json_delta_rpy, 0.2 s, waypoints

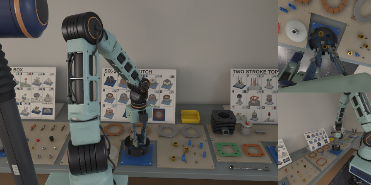R 373 -123 98, 1 0 -100, 51 -86 0, 27. Base. Camera -544 -196 824, 88 7 -47, 7 -100 -2

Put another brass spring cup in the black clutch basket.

{"arm": {"position": {"x": -0.6, "y": -2.8, "z": 10.0}, "rotation": {"roll": 0.0, "pitch": 0.0, "yaw": -1.5}}}
